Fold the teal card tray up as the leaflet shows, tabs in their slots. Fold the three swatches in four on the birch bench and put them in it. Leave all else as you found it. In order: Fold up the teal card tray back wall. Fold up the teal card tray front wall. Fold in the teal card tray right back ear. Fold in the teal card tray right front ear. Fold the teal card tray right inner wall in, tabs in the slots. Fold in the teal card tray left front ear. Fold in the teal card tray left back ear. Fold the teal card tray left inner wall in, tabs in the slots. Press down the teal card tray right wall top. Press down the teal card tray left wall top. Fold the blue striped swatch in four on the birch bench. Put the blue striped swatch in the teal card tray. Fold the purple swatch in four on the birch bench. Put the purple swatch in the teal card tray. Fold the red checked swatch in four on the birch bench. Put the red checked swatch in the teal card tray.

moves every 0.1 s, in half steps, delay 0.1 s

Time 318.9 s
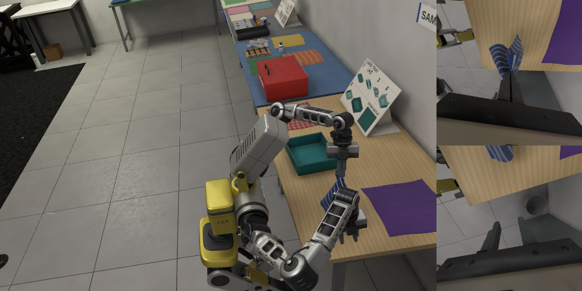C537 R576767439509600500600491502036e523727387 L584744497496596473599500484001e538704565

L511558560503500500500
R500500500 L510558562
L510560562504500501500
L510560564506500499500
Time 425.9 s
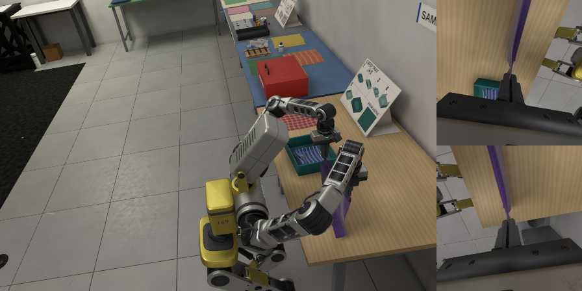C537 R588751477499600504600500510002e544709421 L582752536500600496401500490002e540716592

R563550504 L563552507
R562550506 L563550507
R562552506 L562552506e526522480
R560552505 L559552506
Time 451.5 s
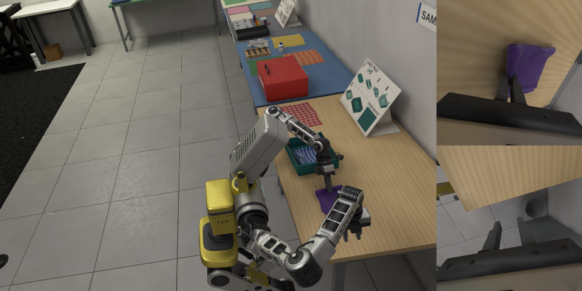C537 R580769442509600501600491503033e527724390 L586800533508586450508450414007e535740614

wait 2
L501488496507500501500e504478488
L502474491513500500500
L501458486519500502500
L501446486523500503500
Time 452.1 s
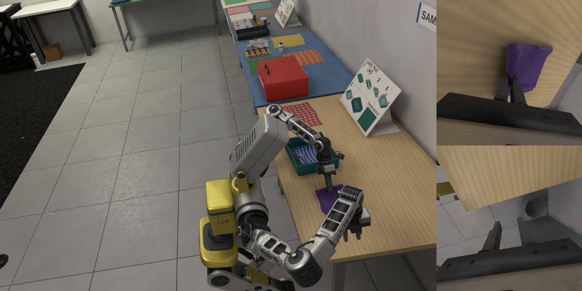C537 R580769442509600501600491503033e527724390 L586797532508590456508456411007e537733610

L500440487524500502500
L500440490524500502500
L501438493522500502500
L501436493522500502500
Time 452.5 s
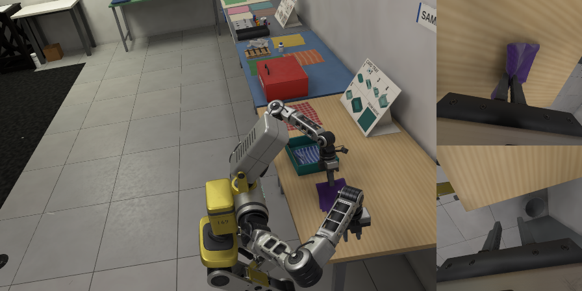C537 R580769442509600501600491503033e527724390 L586784529506596473509473404007e539723600

L501438498520500503500
L500438503519500502500
L500434510514500501500e490462471
L499432517513500500500
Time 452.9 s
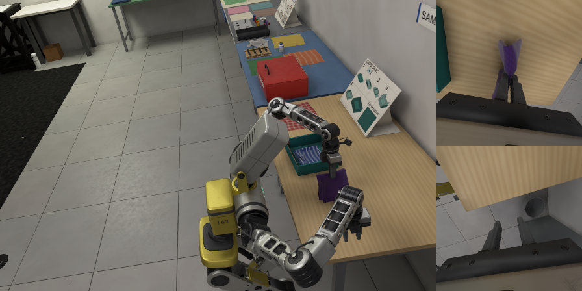C537 R580769442509600501600491503033e527724390 L586770529505599487509487401007e539715592

L497436526512500502500
L497446533512500502500
L497458539509500502500
L496472543506498502500
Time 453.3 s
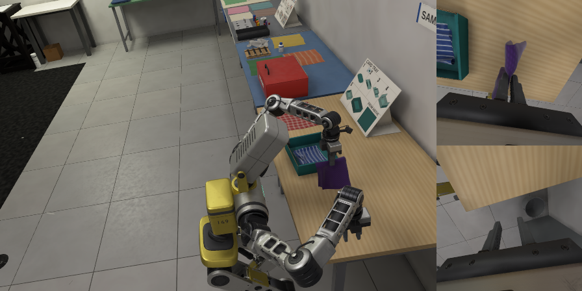C537 R580769442509600501600491503033e527724390 L586756535504600496509496401007e535710591

L496480550
L494484559503498502500
L493486566
L494486569503498502500
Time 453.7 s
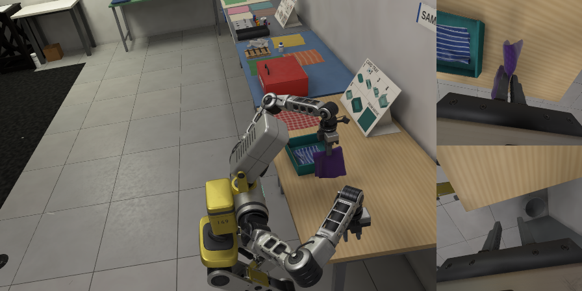C537 R580769442509600501600491503033e527724389 L584752547502600498511498401007e531711598

L494490572503498502500
L494494572502498504500e472508532
L494498569
L495502567502498501500
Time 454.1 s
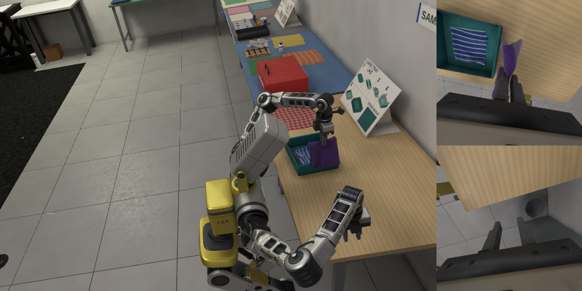C537 R580769442509600501600491503033e527724390 L583750563500600500512500401007e526714605

L495512570
L493520566
L494528549
L498536532
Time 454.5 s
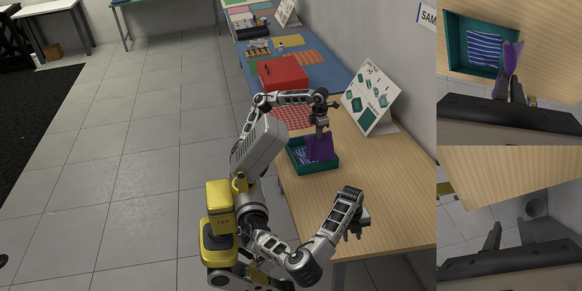C537 R580769442509600501600491503033e527724390 L581753577500600500513500401007e521719613

L499548517
L498558509
L499554504
L500542500
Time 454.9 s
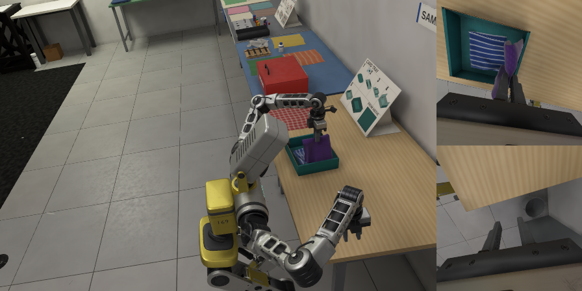C537 R580769442509600501600491503033e527724390 L581764581500600500513500401007e520724617

L501524498
L500508500
hold
hold
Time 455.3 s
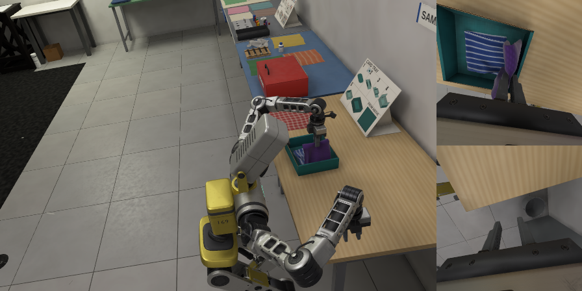C537 R580769442509600501600491503033e527724390 L581769581500600500513500401007e520726618

hold
hold
L500498500
hold
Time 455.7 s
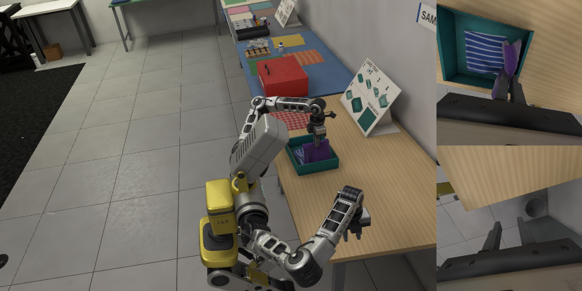C537 R580769442509600501600491503033e527724390 L581768581500600500513500401007e520726618

hold
hold
hold
hold
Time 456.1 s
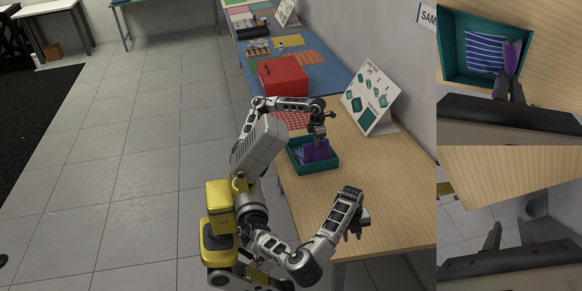C537 R580769442509600501600491503033e527724390 L581768581500600500513500401007e520726618

hold
hold
L499512502496500499500e493502505
L499524504491500498500
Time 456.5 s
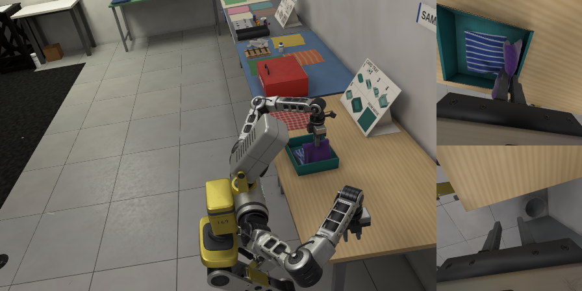C537 R580769442509600501600491503033e527724390 L581769581500600499513499401007e520726618

L498530516487500497500
L497530526484500498500
L496528537480500499500
L495530545478500498500
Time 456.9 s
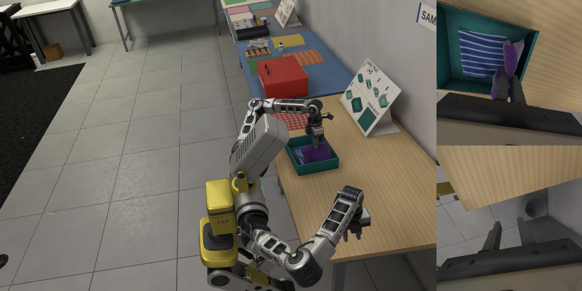C537 R580769442509600501600491503033e527724390 L580776586502599487513487402007e515733624

L493536551480500497500
L495538552481500498500
L495540552481500498500
L493540551484500498500
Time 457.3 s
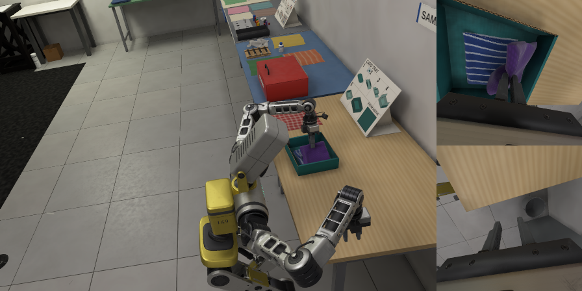C537 R580769442509600501600491503033e527724389 L579784597503596472512472405007e508742629

L494542549487500497500
L495540545488500498500
L493538541493500499500
L495534535
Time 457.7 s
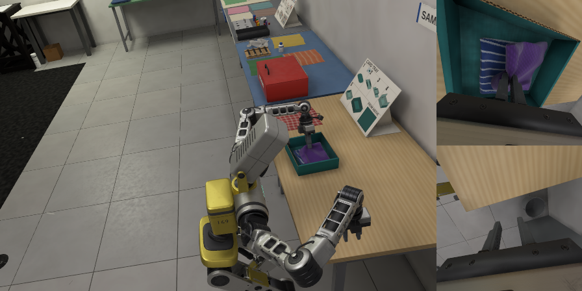C537 R580769442509600501600491503033e527724390 L577793607505593464512463408007e503748631

L497526526498498499500
L498520516
L499510507500500500500
L500504503
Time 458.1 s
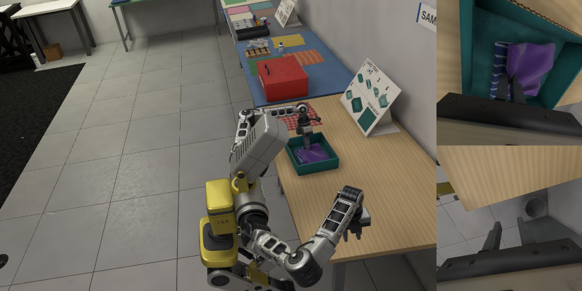C537 R580769442509600501600491503033e527724390 L577797611505593463512462408007e502750632

L500500500
hold
L500500500500500500517
hold
L499500504502500501510
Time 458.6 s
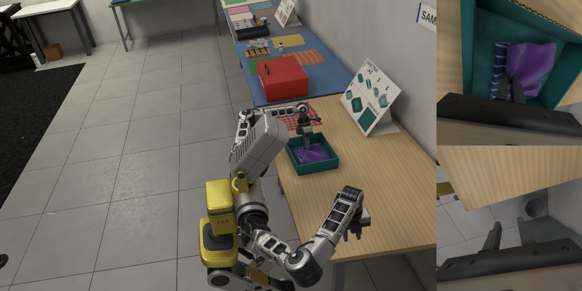C537 R580769442509600501600491503033e527724390 L577797612505593463512463408024e502750632

L498496512513500503500
L499488517526500503500
L498482519532500502500
L498476519530500504500
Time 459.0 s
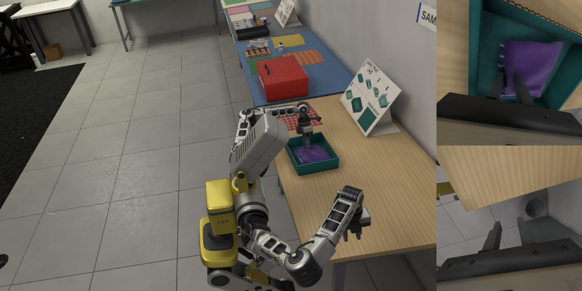C537 R580769442509600501600491503033e527724390 L577796614503597475513475404025e503749631

L499464514527500504500
L499454507523500503503
L498460499516500502500
L497468495509500502500
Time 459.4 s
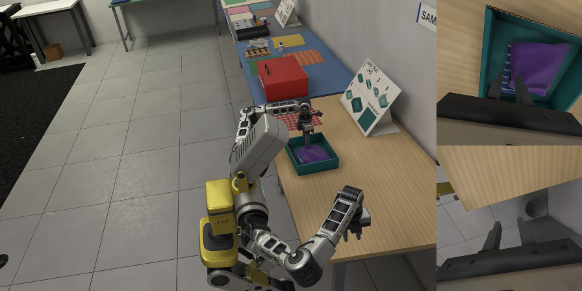C537 R580769442509600501600491503033e527724390 L576787617501600494513494401028e506745630

L496462489507500501500
L495452483507500501500
L498450480
L502452478502500501500
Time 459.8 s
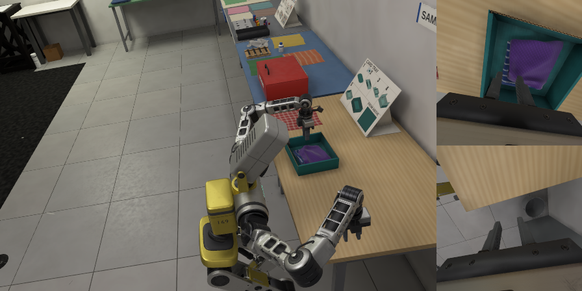C537 R580769442509600501600491503033e527724390 L575778614501600500513500401028e507741629

L502462481
L502472484
L501486493
hold
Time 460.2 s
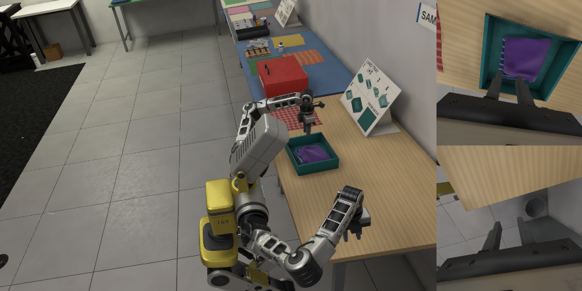C537 R580769442509600501600491503033e527724390 L576771610500600500513500401028e509738627

hold
hold
hold
R498500512 L498500493500508500500
R496498525 L496498486500516500500
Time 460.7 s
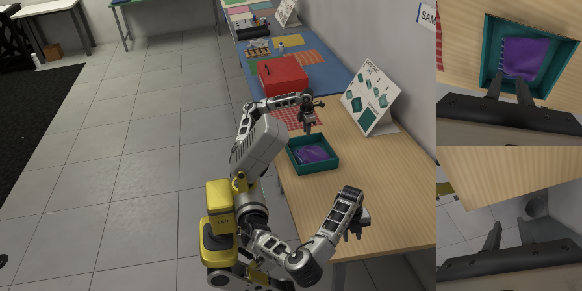C537 R580769443509600501600491503033e527724390 L576771610500600500511500401028e509738627

R491496537499498502500 L492496478500526500500
R489496545 L488494473500532500500e496494499
R490498551500500503500 L490494471498534499500e496492499
R489496553 L488496470498536499503
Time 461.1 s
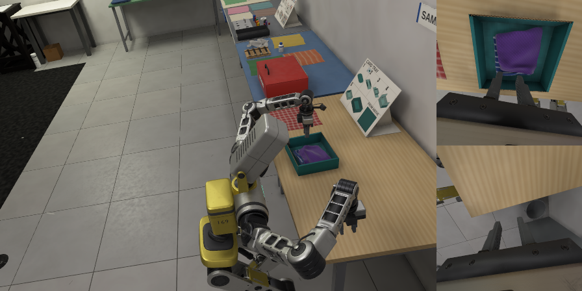C537 R578768453508600500600492503033e531720395 L574770604501600500489500401028e509737627

R489496553502498501500 L488496470500536500500
R489496553502498501500 L488496470500534500500
R490496551503498502500e515476535 L488494470498534499500
R490496551 L488494470498534499500
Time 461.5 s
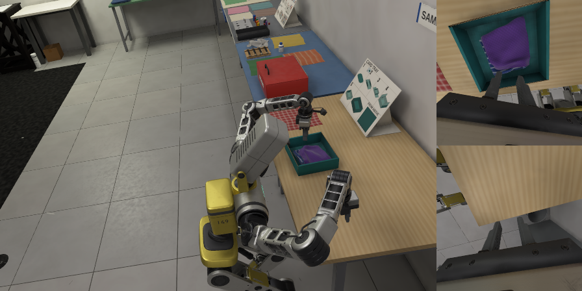C537 R575768464506600501600494505033e535715402 L571769597501600499462500407031e509737627

R490496551502498501500 L488494470498536499500
R490496551500498503503 L488496470499536502500
R490496551 L488496470499534502500
R489498553502500501500 L488494470500534500500
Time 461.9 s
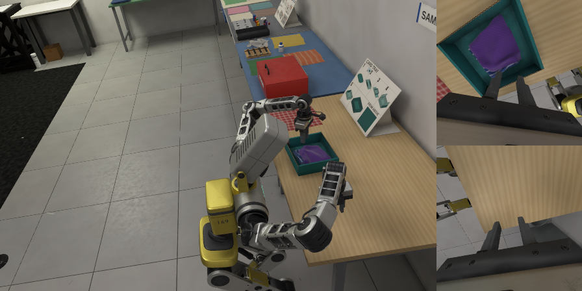C537 R573767476505600501600495506036e538711410 L568767591501600499439499421031e510736627

R489496553502498501500 L488494470498534499500
R490496551500498503500e512484543 L488496470498534499503
R490496551e510484542 L488496470500536500500e502488494
R490496551502500501500e512488540 L488494470500536500500
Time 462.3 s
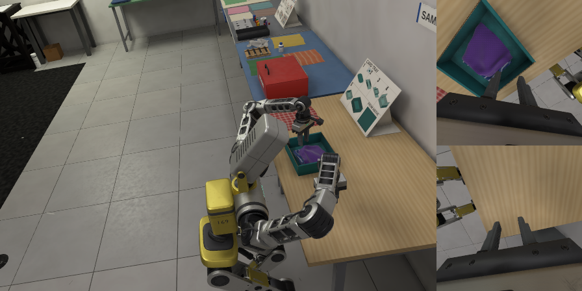C537 R571766487503600502600497506036e541708419 L566766584501600498420500440034e511735626

R490496551503498502500e512490540 L488494470498534499500
R489496553 L488496470497534500500
R489496553500498503500 L488496470500534500500
R490496551 L488496470500534500500
